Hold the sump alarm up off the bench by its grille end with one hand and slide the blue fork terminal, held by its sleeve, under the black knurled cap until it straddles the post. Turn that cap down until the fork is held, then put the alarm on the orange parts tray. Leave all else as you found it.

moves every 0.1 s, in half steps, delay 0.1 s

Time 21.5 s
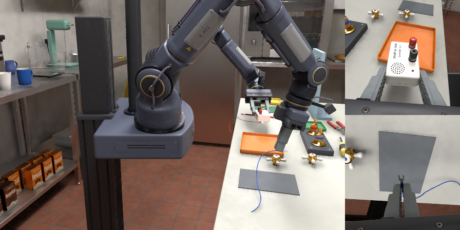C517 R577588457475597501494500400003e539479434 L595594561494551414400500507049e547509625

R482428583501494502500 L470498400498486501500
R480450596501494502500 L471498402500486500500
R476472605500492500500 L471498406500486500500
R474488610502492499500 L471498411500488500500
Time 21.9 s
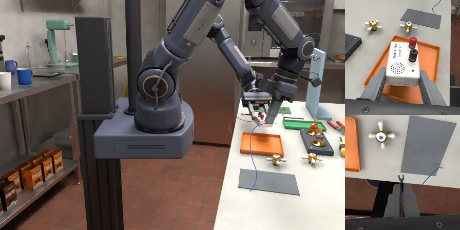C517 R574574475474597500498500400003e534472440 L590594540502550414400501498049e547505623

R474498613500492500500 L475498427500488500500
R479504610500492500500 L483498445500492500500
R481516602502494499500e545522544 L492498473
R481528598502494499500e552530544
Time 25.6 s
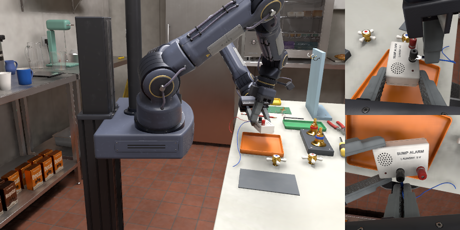C517 R576588519475597498509500400003e558488464 L586594525508550414400500491049e551508621

R504498500
R504498500 L497498499499500498500
R504498500
R503500498
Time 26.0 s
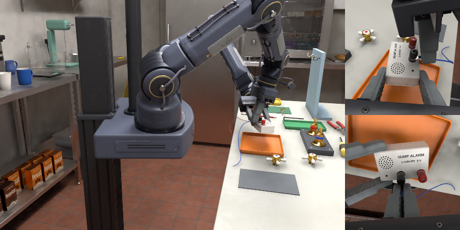C517 R577588520475597498509500400003e559488464 L586594525509550414400501491049e550508622

R502500499
R501500497
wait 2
R499498498499500498516
hold
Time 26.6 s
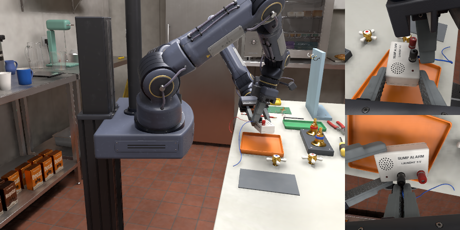C517 R577588520474597498509500400003e559489464 L586594525509550414400501490049e550508622

hold
hold
hold
hold
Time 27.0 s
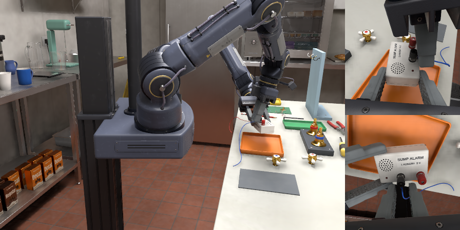C517 R578588519475597498509500400019e559489464 L585594525509550414400501491049e550508622

R499498498501500497500
R500498500502500492500
R502498499502500483500
R503496501503500476500
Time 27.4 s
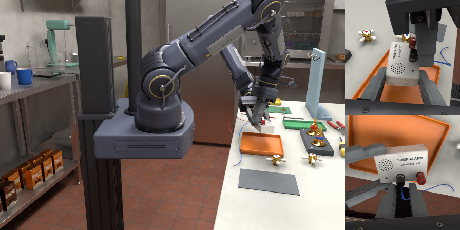C517 R578588519477597498509500400019e558488464 L586594526509550414400501491049e550508622

R506494499502500474500
R508494498502500474500
R512496500502500478500
R519498501502500487500
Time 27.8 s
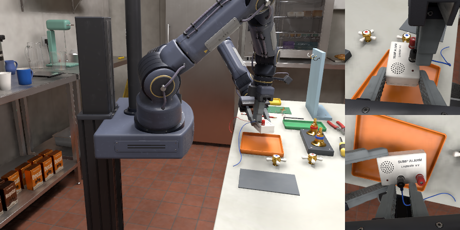C517 R579588520495600499509500400019e553482464 L586594526509550414400501491049e550508622

R521498500502476495500
R511498499499432498500
R502498499499400498500
R497500499499388498500
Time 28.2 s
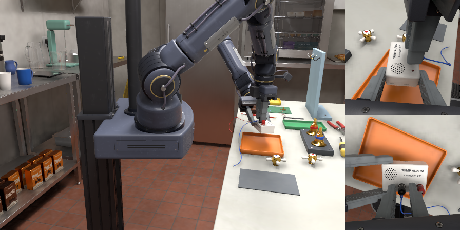C517 R583587520501600500530500405019e554482463 L586594526509550414400501491049e550508622

R497500499500386500500
R497500499498388501500
R499498498498388501500
R499498498499388498500
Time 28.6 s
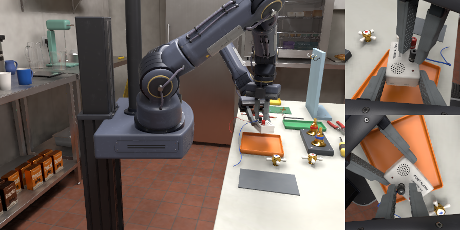C517 R583588520501600500590499457019e558488458 L586594526509550414400501491049e550508622

R497500499500384500500
R496500497498388501500
R499498498498388501500
R497498499500388500500
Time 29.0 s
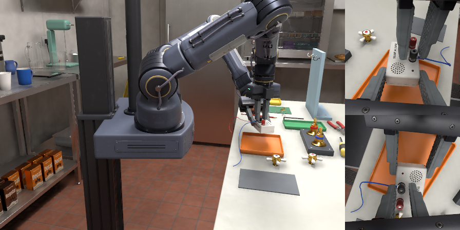C517 R583588520501600500593499537019e561493454 L586594526509550414400501491049e550508622

R497500499500388500500
R497500499500386500500
R497498499499386498500
R499498498499388498500
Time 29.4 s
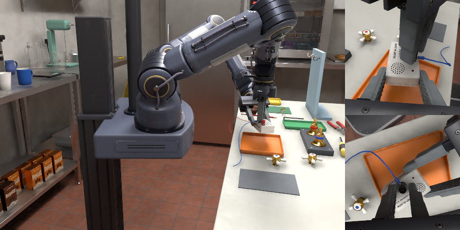C517 R583588520501600500536500593019e563499450 L586594526509550414400501491049e550508622

R497500499497388499500
R497500499498386501500
R498498501500412500500
R499498498500454500500
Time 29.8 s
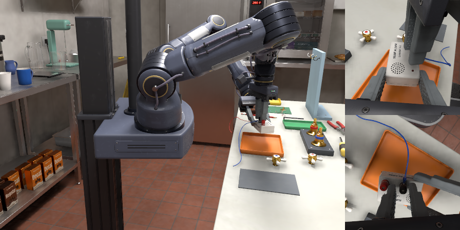C517 R583588520501600500457500590019e565504448 L586594526509550414400501491049e550508622

hold
hold
hold
R497500499500500500488
hold
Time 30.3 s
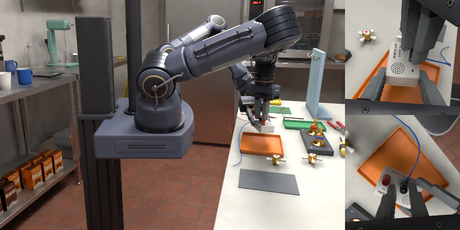C517 R583587520501600500440500580019e565506447 L586594526509550414400501491049e550508622

hold
R497498499
hold
hold
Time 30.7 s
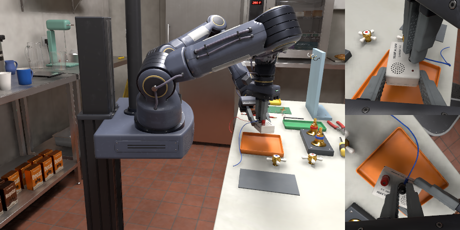C517 R583588520501600500439500580010e566506447 L586594525509550414400501491049e550508622

R499498498499500498497
R499498498499500498497
R499498498500526500500
R499498498500568500497
R499498498500600500497
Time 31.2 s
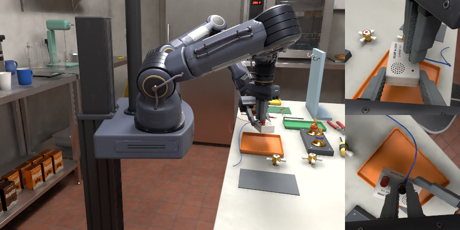C517 R583588520501600500450500587010e565505447 L586594525509550414400501490049e550508622

R499498498502612499500 L497500499500500500500
R499498498502614499500
R497498499502612499500
R497496499502612499500
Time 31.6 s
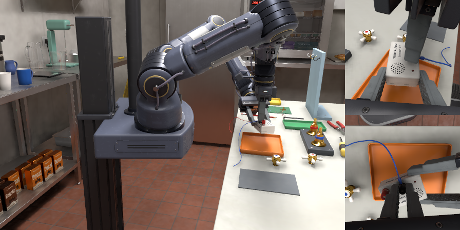C517 R583588520501600500527500596010e563500450 L586594525509550414400501490049e550509622

R497496499502612499500
R499496498502614499500 L497498499
R500498500502612499500
R500498500502610499500
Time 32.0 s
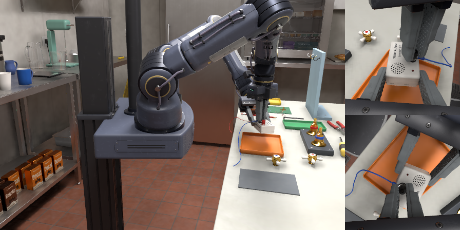C517 R583588520501600500589499546010e561494453 L586594525509550414400501490049e550508622

R499498498502612499500
R499496498502614499500
R499496498502612499500
R500498500502614499500
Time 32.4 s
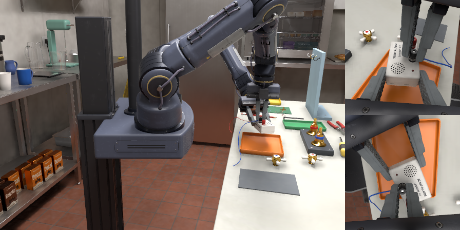C517 R583588520501600500594499467010e558489457 L586594525509550414401501490049e550508622

R500498500502612499500
R499496498500610500500
R499496498500614500500
R499498498502614499500
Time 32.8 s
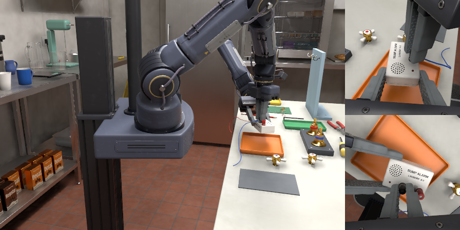C517 R583588520500600500542500409010e555484462 L586594525509550414401500490049e550508622

R499498498501614497500
R499498498500614500500
R499498498500612500500
R499498498502612499500
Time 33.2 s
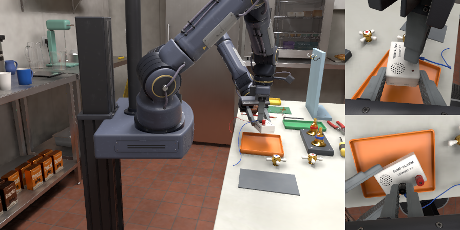C517 R583588520500600500461500408010e551480467 L586594525509550414401500490049e550509622

R499496498502610499500e486486524
R499496498500612500500e496496509
R499498498500612500500
R499498498500590500510e494496510
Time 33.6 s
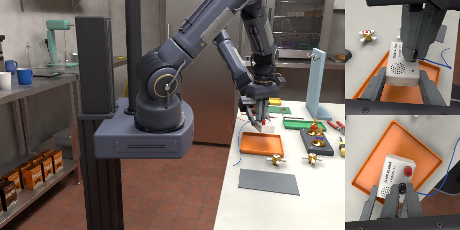C517 R583588520501600500407501464010e548477472 L586594525509550414401500490049e550508622

R499498498500546500508
hold
hold
hold
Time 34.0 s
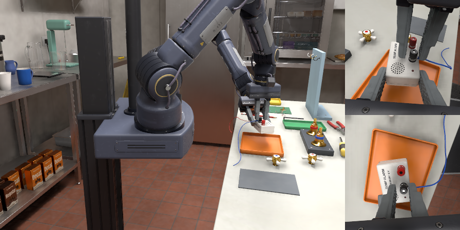C517 R583588520501600500400501494018e548476473 L585594525509550414400501490049e550508622

hold
R496498497500476500500
R496498497499432498500
R497500499499400498500
R497500499500390500500
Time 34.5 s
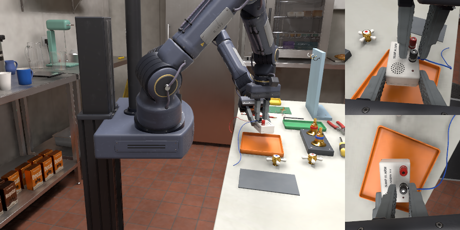C517 R583587520501600500404501472018e549477471 L585594525509550414400501490049e550508622

R499500498498388501500
R499498498498390501500
R497498499500388500500
R497498499500388500500
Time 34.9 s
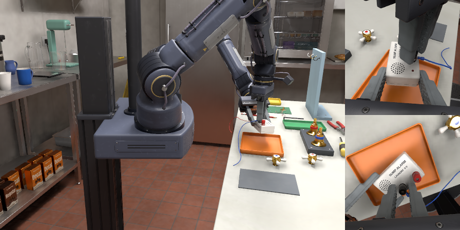C517 R583588520501600500454500411018e553481465 L586594525509550414400501490049e550508622

R497500499499386498500
R499500498499390498500
R497500499500388500500
R497498499498388501500
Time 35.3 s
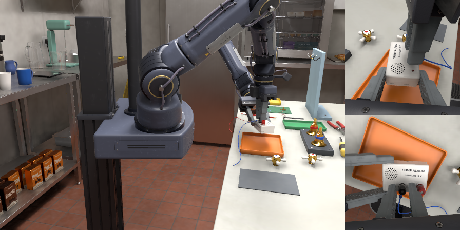C517 R583587520501600500533499406018e556486459 L586594525509550414400501490049e550508622

R499498498500388500500
R499500498500390500500
R497500499498386501500
R497498499497386499500
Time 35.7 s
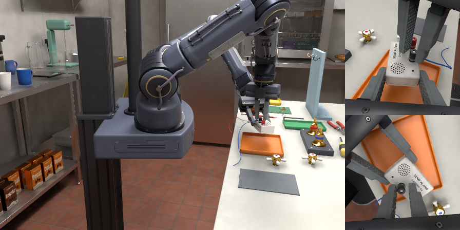C517 R583588520501600500591499458018e560492455 L586594525509550414400501490049e550508622

R497498499500386500500
R499500498500390500500
R499500498500390500500
R497500499497390499500
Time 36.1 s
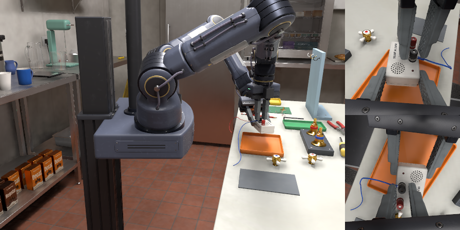C517 R583587520501600500592499539018e562497451 L586594525509550414400501490049e550508622

R497500499497388499500
R497498499498386501500
R499498498500386500500
R499500498500388500500
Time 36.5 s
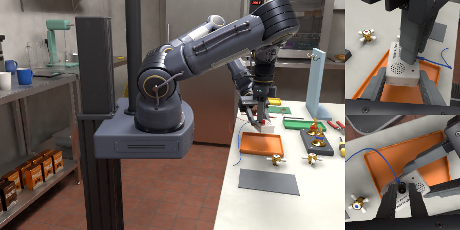C517 R583587520501600500535500594018e564502449 L586594525509550414400501490049e550508622

R497500499498388501500
R497498499498390501500
R497498499499414498500
R497500499500456500500
